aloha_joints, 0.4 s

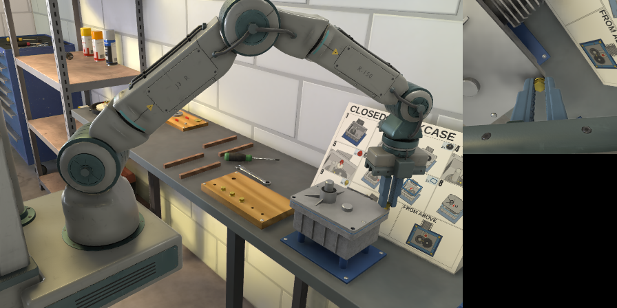R joints 39 43 4 77 -3 60 -88, 548 -364 146, 0 0 -100, 80 -60 0, 11. Torso joints 553. Base. Camera -213 -694 582, 61 68 -40, 75 -66 2
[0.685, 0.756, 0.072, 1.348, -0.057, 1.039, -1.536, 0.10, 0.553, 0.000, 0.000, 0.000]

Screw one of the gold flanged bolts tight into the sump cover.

[0.561, 0.762, -0.132, 1.346, 0.105, 1.040, -0.749, 0.07, 0.553, 0.000, 0.000, 0.000]
